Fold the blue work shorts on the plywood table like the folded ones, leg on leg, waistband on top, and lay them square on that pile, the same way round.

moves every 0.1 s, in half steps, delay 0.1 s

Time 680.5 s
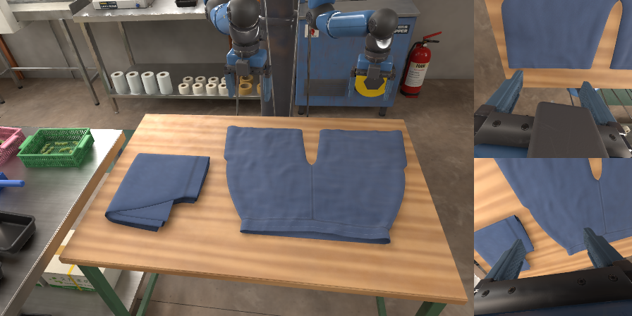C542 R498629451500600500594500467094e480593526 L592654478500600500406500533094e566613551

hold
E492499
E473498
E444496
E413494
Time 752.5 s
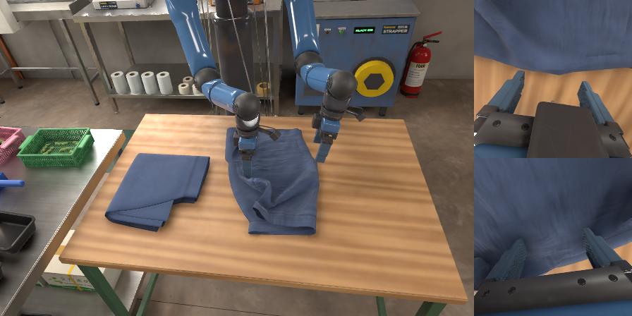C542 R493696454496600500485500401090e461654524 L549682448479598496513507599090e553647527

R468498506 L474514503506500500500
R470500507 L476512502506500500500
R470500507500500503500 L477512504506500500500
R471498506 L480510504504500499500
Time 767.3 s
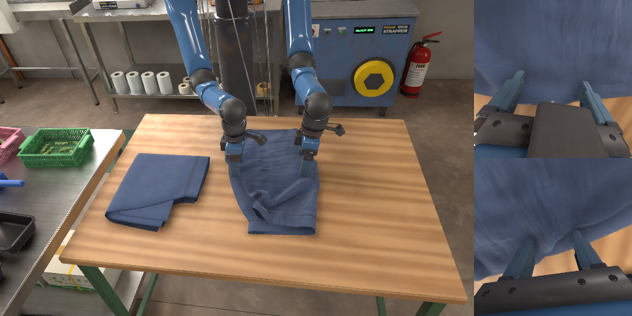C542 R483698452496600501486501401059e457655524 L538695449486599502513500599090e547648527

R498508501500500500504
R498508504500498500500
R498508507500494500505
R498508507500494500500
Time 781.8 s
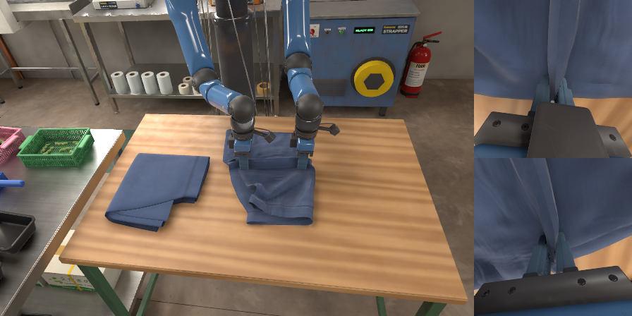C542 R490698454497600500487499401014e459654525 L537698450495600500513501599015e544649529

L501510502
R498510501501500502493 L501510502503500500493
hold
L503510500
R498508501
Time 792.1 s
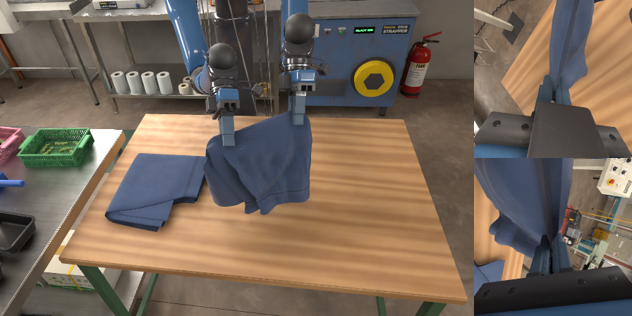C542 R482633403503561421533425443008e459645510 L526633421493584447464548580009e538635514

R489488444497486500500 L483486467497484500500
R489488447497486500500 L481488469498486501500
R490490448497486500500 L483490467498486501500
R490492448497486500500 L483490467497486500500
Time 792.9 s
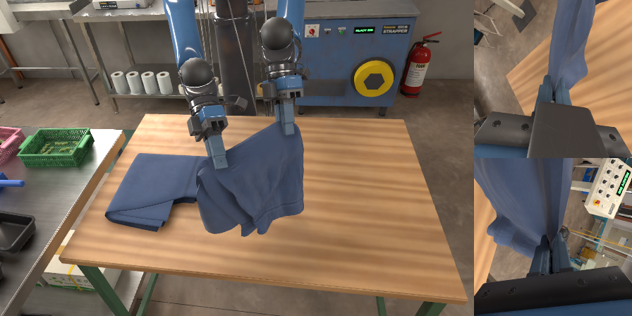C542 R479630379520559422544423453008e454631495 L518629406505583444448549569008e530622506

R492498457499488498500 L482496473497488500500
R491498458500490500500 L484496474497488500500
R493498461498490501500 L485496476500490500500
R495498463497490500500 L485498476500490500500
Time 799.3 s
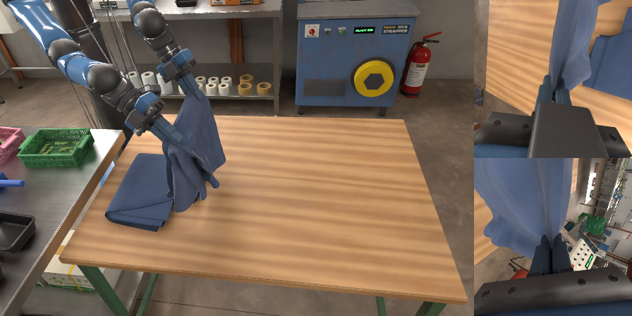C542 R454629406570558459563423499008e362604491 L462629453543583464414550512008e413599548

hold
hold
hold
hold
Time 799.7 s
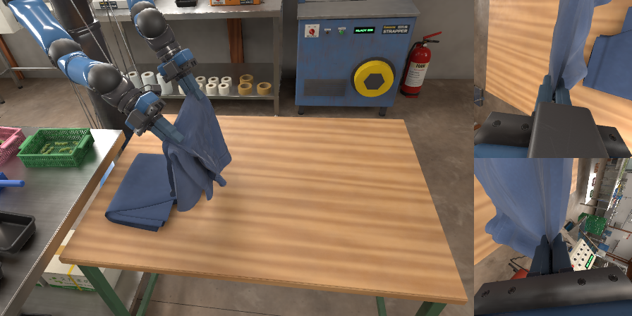C542 R453629406570558459563423499008e362604491 L462629453543583464414550512008e413599548

R500498502500500500500 L500498502
hold
hold
hold
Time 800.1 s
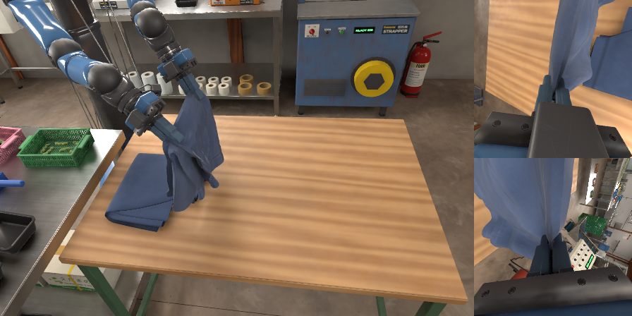C542 R453629406570558459564423499008e362604491 L462629453543583464414550512008e413599548

hold
hold
hold
hold
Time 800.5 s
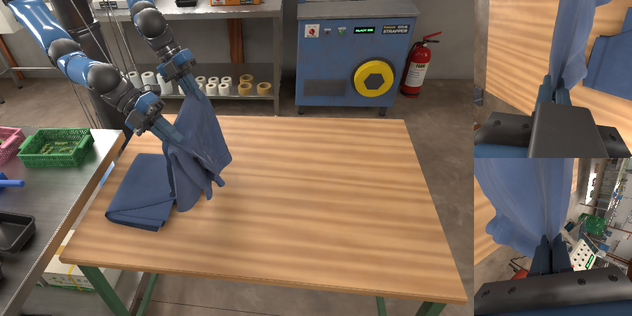C542 R453629406570558459563423499008e362604491 L462629452543583464414550512008e413599548

hold
hold
hold
hold
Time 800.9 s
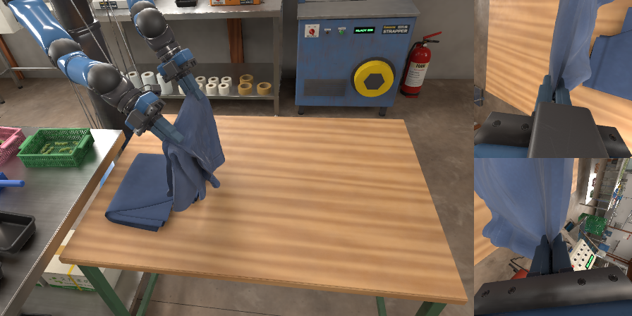C542 R453629406570558459563423499008e362604491 L462629452543583464414550512008e413599548

hold
hold
hold
hold
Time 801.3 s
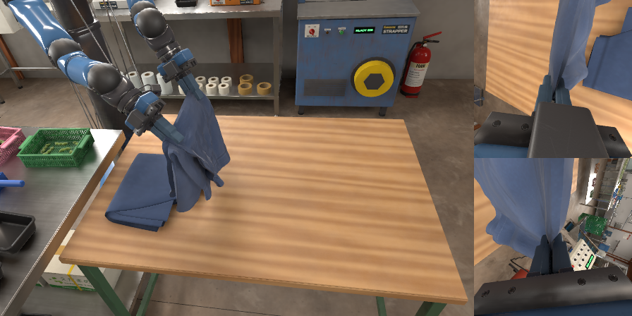C542 R453629406570558459564423499008e362604491 L462629452543583464414550512008e413599548

hold
hold
hold
hold
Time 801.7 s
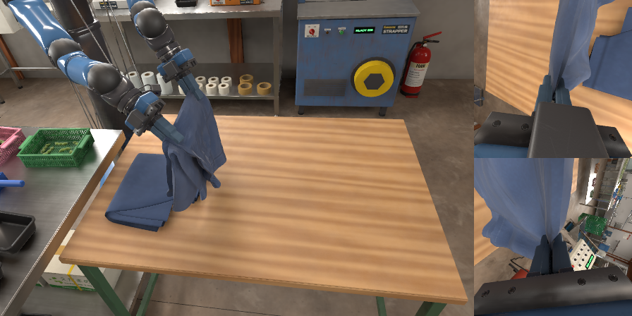C542 R453629406570558459564423499008e362604491 L462629452543583464414550512008e413599548

hold
hold
hold
hold
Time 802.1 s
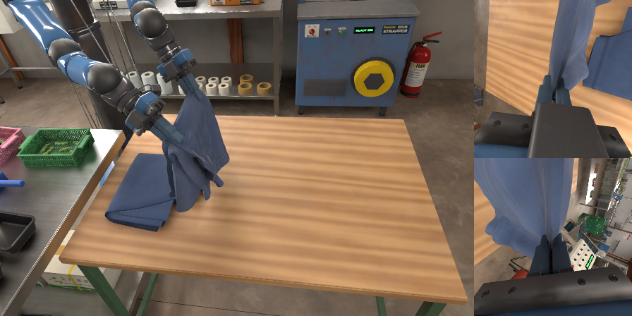C542 R453629406570558459564423499008e362604491 L462629452543583464414550512008e413599548

hold
hold
hold
hold
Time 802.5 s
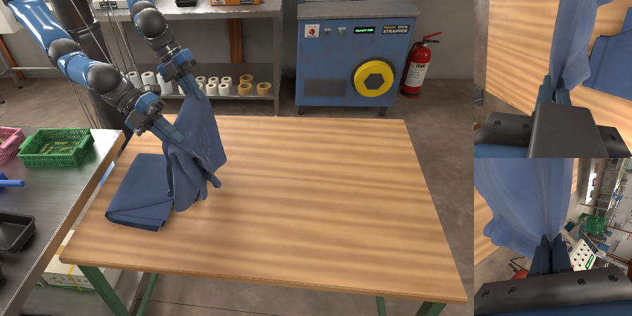C542 R453629406570558459564423499008e362604491 L462629452543583464414550512008e413599548

hold
hold
hold
R502502502498500500500 L502504502
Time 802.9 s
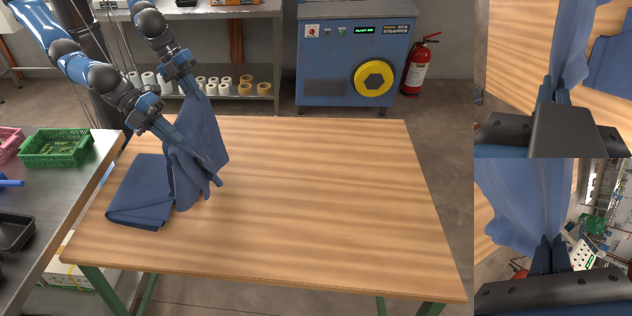C542 R453629406570558459564423499008e362604491 L462629452543583464414550512008e413599548

R504504502496502498500 L504506502498500498500
R506506501496502498500 L504508504
R504508502496502498500 L504508504496500498500
R504506500494502499500 L504508502
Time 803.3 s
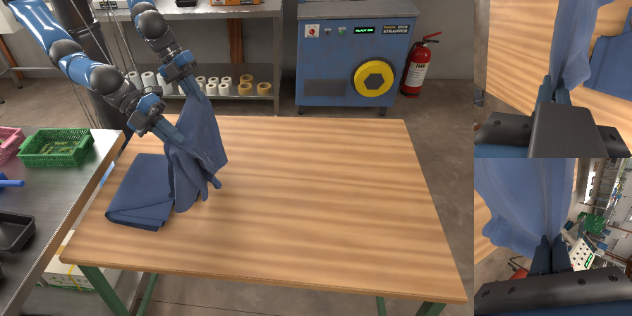C542 R454631406570557458563422500008e362605492 L462630452544582463415551511008e413600548

R504508500494502499500 L504508502
R504508500494502499500 L502510502496498498500
R502510500494502499500 L502510502
R502510500494502499500 L502512502496500498500
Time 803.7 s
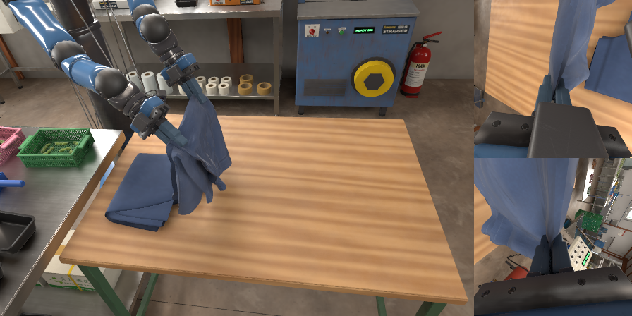C542 R455633406570555455562422502008e362607493 L463632452545581462415552510008e413603549

R502510500494502499500 L502510502496500498500
R500512500494502499500 L500512502
R498512500 L498512502498498498500
R496512500496502500500 L496514504
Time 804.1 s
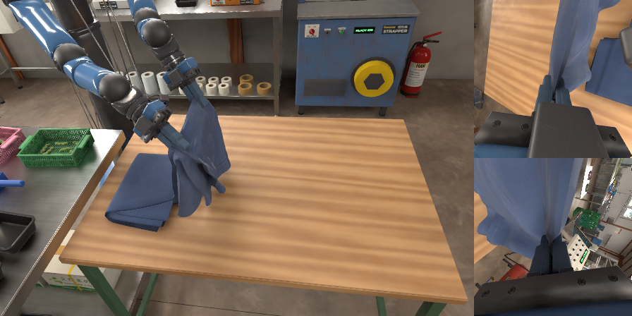C542 R456635406570553452562421504008e362610494 L464635452545580460415552509008e413606550

R494514501 L492514505498500498500
R492516503 L492516503
R490516501498500500500 L490518503
R488516501 L488516505500498498500
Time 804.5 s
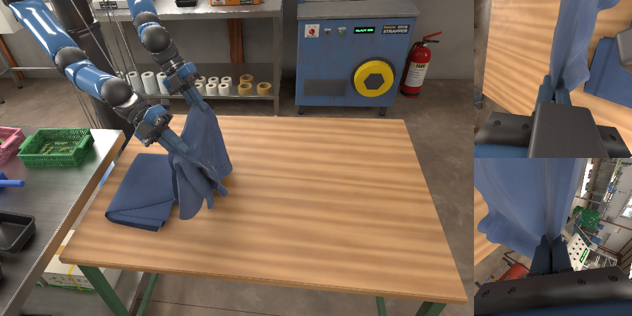C542 R455639406570552451562422505008e361613495 L463639453546579459416553508008e412609551

R486518501 L484518506502498498500
R484520504500500502500 L482520506
R482520502 L482520506
R482522502502500502500 L483522506502498498500
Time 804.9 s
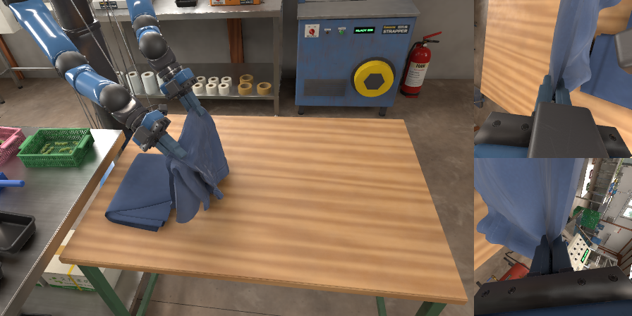C542 R452643407570553451563422505008e359616496 L460643453547579460416554508008e410612552

R480522504504500502500 L481524506
R478524504504500504500 L479524506502500498500
R476526504504500504500 L477524506
R476524502504498502500 L474526505502498498500
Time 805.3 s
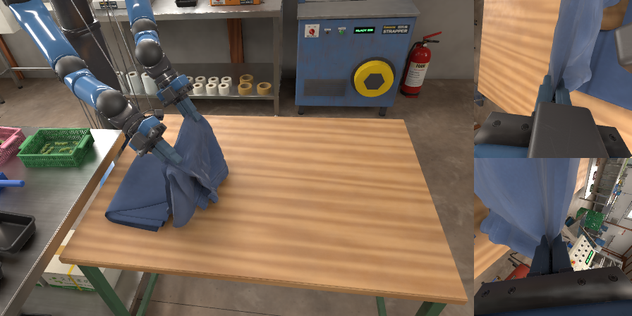C542 R448649407569555453564423503008e357620497 L456649454548579462417555508008e407616553

R474528505504498504500 L473528507
R470528505506498503500 L473528507502498500500
R468530505508498503500 L471528507
R466532505508498503500 L467530507502498498500
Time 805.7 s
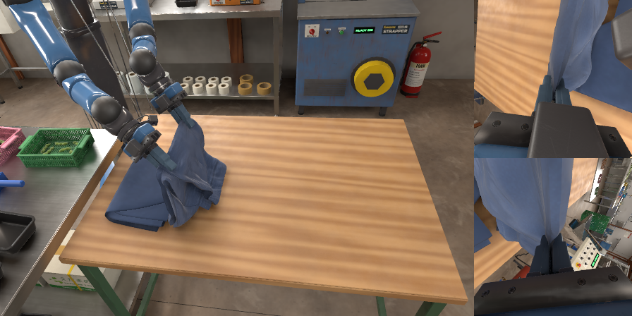C542 R442655408568559456566424501008e354624497 L451655455549579463417555508008e404619554

R467532507509496505500 L465532508504498498500
R463534508509496505500 L465532508
R463532508511498505500 L463532508502498498500
R463534508511498505500 L463534508504498498500
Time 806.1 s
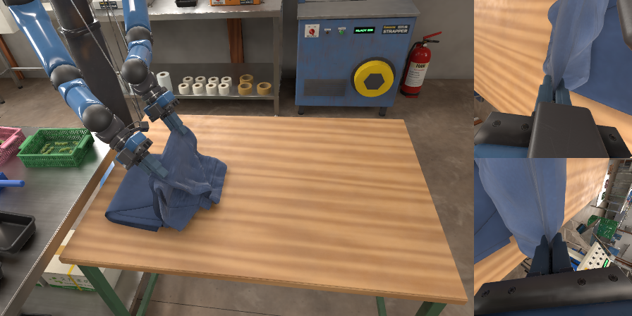C542 R435662410567564462568427497008e350628497 L443662456550579465418556509008e400623555

R460532506511496505500 L461534508
R461532508511496505500 L461532508502498498500
R461532508511496505500 L461530508504498498500
R463530508510496503500 L463528508
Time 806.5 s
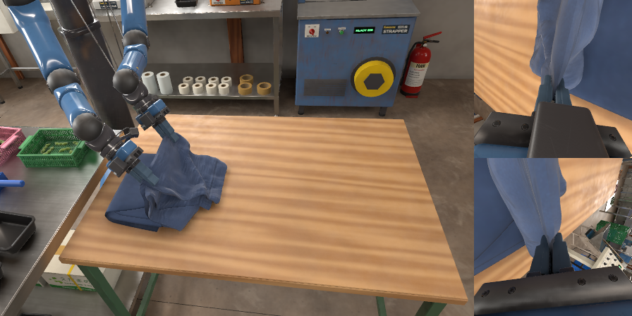C542 R426670411565569469571430493008e345631497 L434670458552579467419557509008e395626556

R462528506510496503500 L463528508502500498500
R464526506510498503500 L463528508502498498500
R467524507511498505500 L467524507
R467522507508498503500 L467520507502500500500
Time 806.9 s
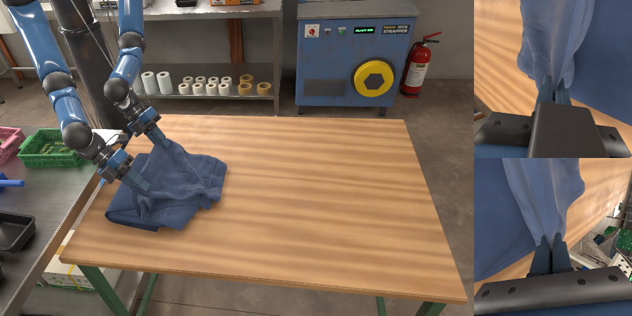C542 R418676413565573477573432489008e341632496 L426676459553579470419558510008e390627557

R469520507508496503500 L469520507502500498500
R468518505508496503500 L469518507502498498500
R470514503506498503500 L471516507
R473514507506498503500 L473514507
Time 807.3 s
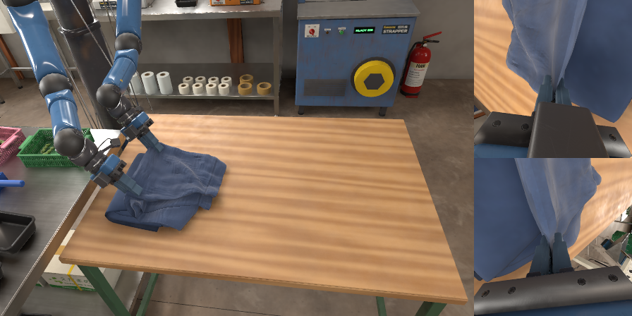C542 R411681414563576483574435487008e338633495 L419681461554579471420559510008e387628558

R474510505506498501500 L475514507
R476510504504498502500 L477510506502500500500
R476510504504500502500 L477508506
R478506504504500502500 L478506504
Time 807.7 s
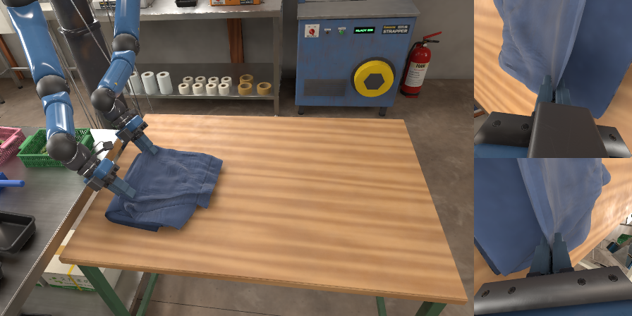C542 R406684415562577487576436485008e336634495 L414684462554579471420559511008e384629558

R478506504504498504500 L478506504
R480506502 L480504504500498500500
R482504502504500502500 L482504506
R482504504504500502500 L482504506
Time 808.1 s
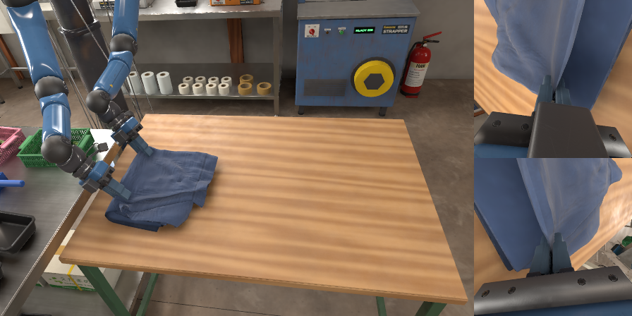C542 R401686416561579490577438484008e334635495 L409686462555579472420559510008e382629558

R484502502502498502500 L482504506502500500500
R484502502502498502500 L484504504
R486502501502500502500 L486502503
R490500501502500502500
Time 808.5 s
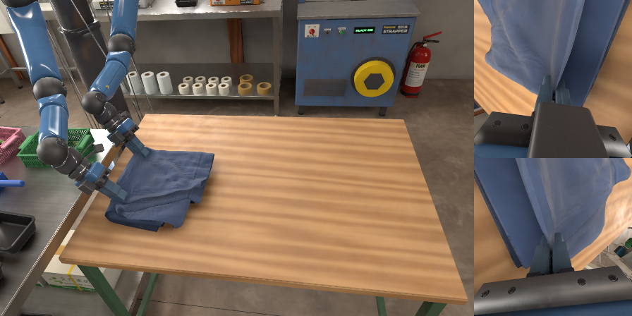C542 R398687417560579493578439483008e332636495 L406687463555579473420559511008e380628558

hold
R500498498
hold
hold
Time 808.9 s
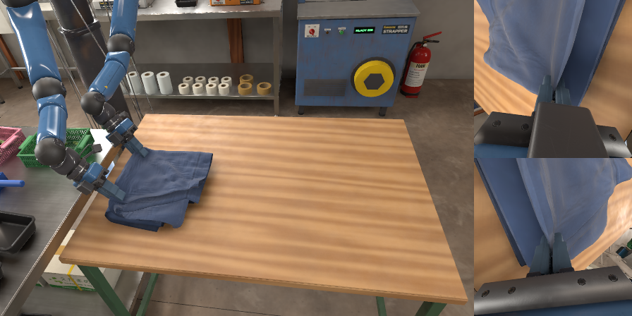C542 R397687417560580493578440482008e332636495 L405687463555579473420559511008e379629558

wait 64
R496498500500500502500 L496500502500500502500
R494498501500500504500 L494500503501500506500
R492500501501500506500 L492500503501500508500
R490498501501500508500 L490500503501500508500
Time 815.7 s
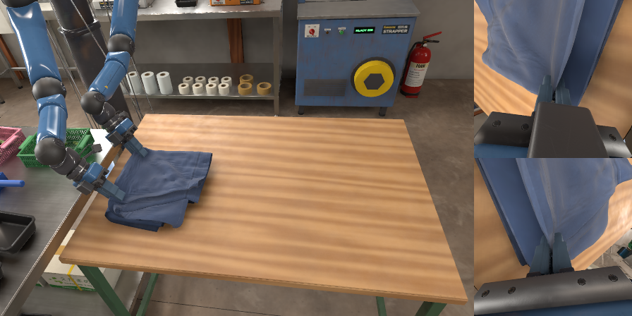C542 R396687417559581494579441482008e332636495 L404687463553580473419558511008e380629558

R490498501501500508500 L490502503503500508500
R490500503501500508500 L490502503503500508500
R490500503501500510500 L490500503501500508500
R488500503501500510500 L488500505501500510500
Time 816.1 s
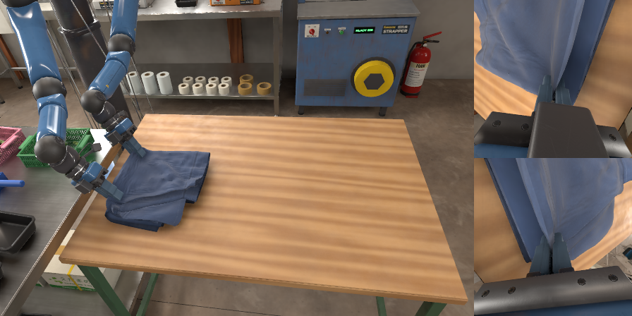C542 R394687417555584494582445482008e332636495 L402688464549583474416553512008e380629558

R488500503501500510500 L488500503501500510500
R488502503501500510500 L490502503503500508500
R490500503501500508500 L490502503503500508500
R490500503501500508500 L490500503501500508500
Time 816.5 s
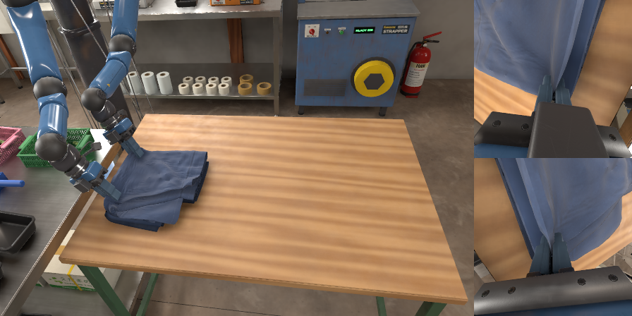C542 R392688418548587495586452482008e333635495 L400688464544586474413548513008e380629559

R492500503501500506500 L490500503501500508500
R494500503501500506500 L492502503501502506500
hold
L498500502500500502500
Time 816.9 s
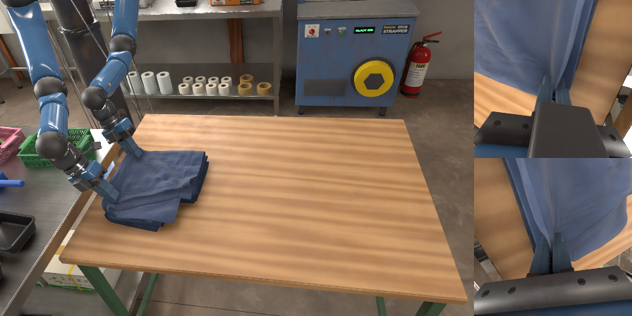C542 R390688419544590495588456481008e333635495 L398688465539588475411543514008e381630559

R498500500
hold
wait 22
R498498500502500500508 L498500500502500502510
R498498500502500502516 L498498500502500502516
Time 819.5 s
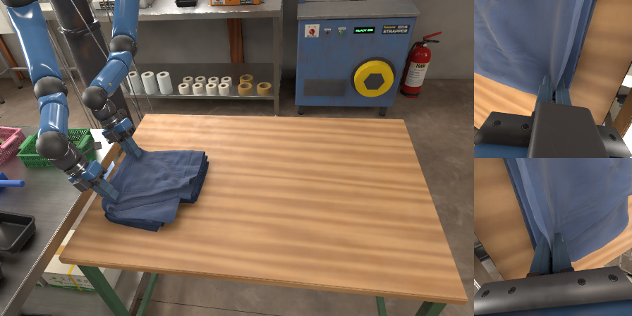C542 R390688419544590495588456481008e333635495 L398688465539589475411543514008e381630559

R496498500502500504500 L496496500502500504500
R492496501503500508522 L492494503501500508515
R490492501501500508500 L492492501501500508500
R492490503501500506508 L492492501501502506500
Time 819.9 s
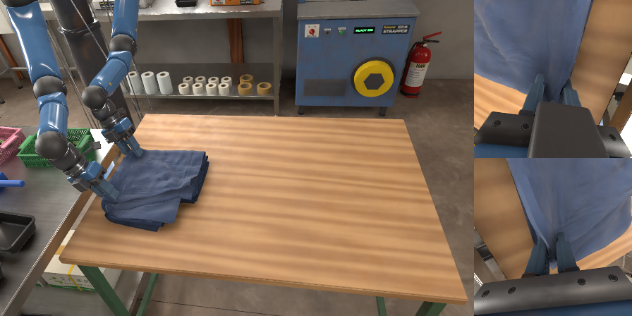C542 R389688419541591497589459480024e334634494 L397688465536590476409540515030e381630559

R494492503500500504500 L492492501500502504500
R494492501500500504500 L492492503500500504500
R494490503 L492490503
R496488502498500502500 L494490503498500502500
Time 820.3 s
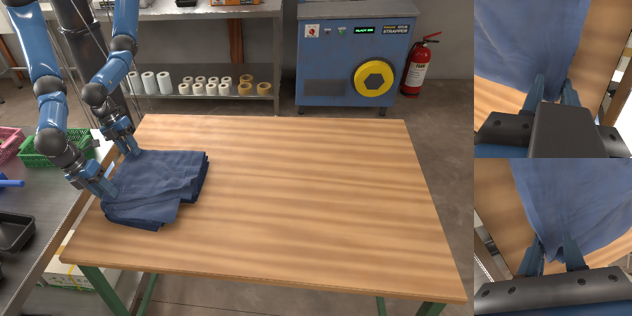C542 R388686419538593497591463480032e334634494 L395686465532592476408536515030e381630559

R494488501 L492486501
R494486501498500500500 L492484501
R492482501 L492482503498500500500
R492482503498500500500 L492482503496500502500
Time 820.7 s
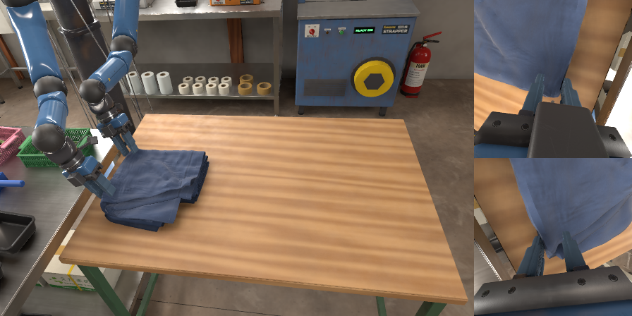C542 R387683419537593496591463481032e334635495 L394683465531592475408535515030e381631560

R494480503496500500500 L494480503
R494478501496502500500 L496478504498502500500
R494474499496502500500 L496476504496502500500
R492474501496500500500 L499474506496500502500
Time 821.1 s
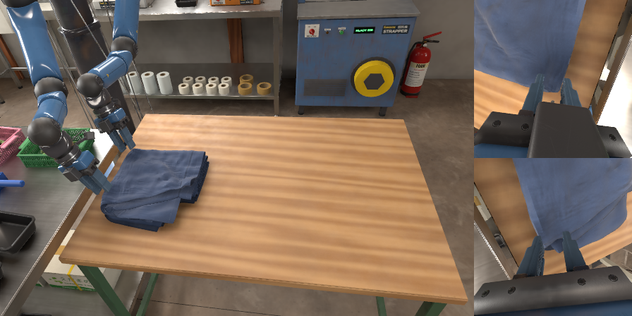C542 R385679419537593494591463481032e333636496 L393679466530591473407535515030e381633561

R492470499494500501500 L503470506494500503500
R494468499492502501507 L507468507492502503508
R494464497490502501500 L509468509492502503500
R494462497490502501513 L513464509492502503515
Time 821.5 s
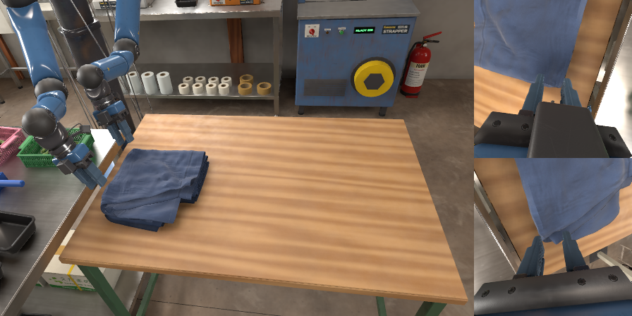C542 R383672419536593489591462482032e332638497 L393673467528591468407534514030e382636564

R494458497488502499500 L519462510492502503500
R493458495486502499513 L523462510490502503522
R493456495486502499500 L529464511490502503500
R493456495486504499507 L535466510490502503506
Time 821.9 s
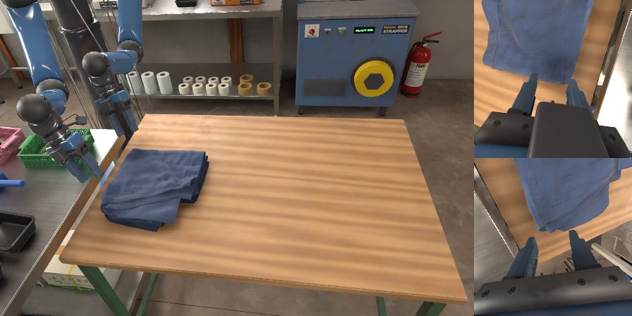C542 R382664418536591480591461484052e332639498 L397664469525589462406532513053e384639567

R493458495486504499500 L539466510490502505500
R493458495486502499506 L543468510490502505507
R493460495486502499500 L547472509492502505500
R494462497486502501507 L549474509492502505507
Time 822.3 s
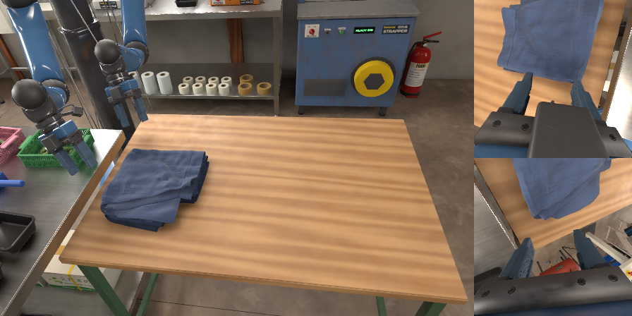C542 R380654417536588469590459487065e332640500 L405657472522587455406530513065e389642570

R492462497486502501500 L551476509492502505500
R492464497486502499507 L553478507494500505506
R492466497488504499500 L553480507494500503500
R494468497488504501507 L553480507494502503507
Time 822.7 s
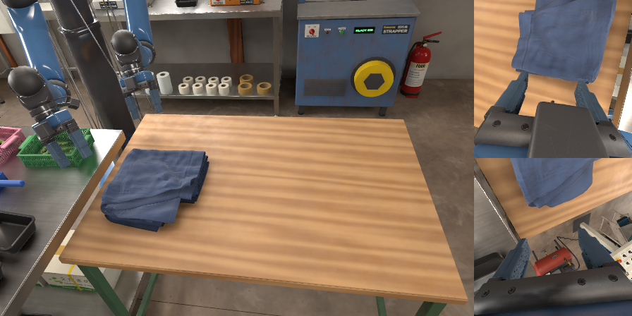C542 R379646416535584459590457490079e332641501 L417652473518585450405527512078e395642571

R494470497490502501500 L549484507494502505500
R494474499490502499506 L545486505494502505507
R494476499490502499500 L541486506494502503500
R494480499492500501500 L535488505496500502500
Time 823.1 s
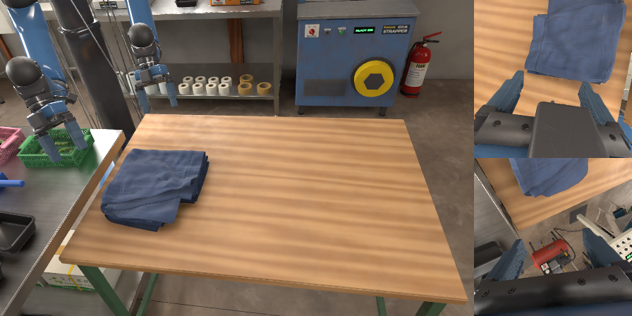C542 R377639415534581452590457491092e332642501 L428648475515583447404525513092e402642572

R496488498496500500500 L520492502
L506498501
hold
R500498500
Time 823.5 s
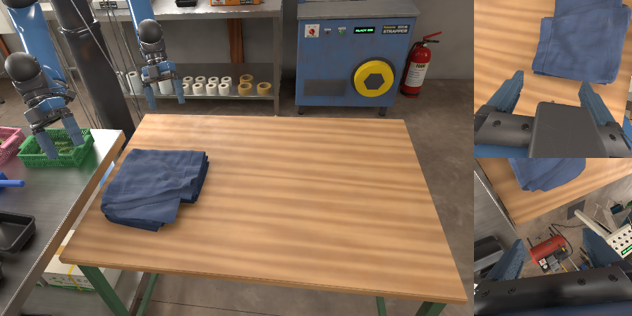C542 R377637415534579449590456493092e332642501 L433647475514582445404524512092e404641572

hold
hold
hold
hold
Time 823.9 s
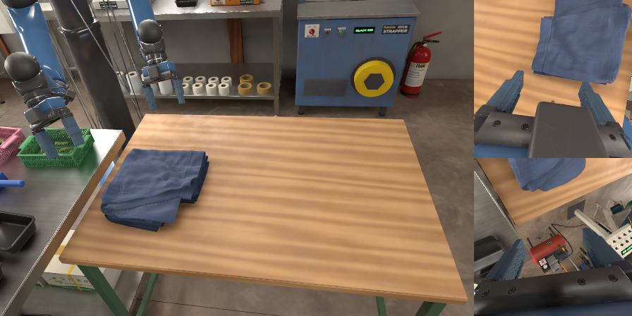C542 R377637415534579449590456492092e332642501 L432647475514582445404524512092e404641572

hold
hold
hold
hold
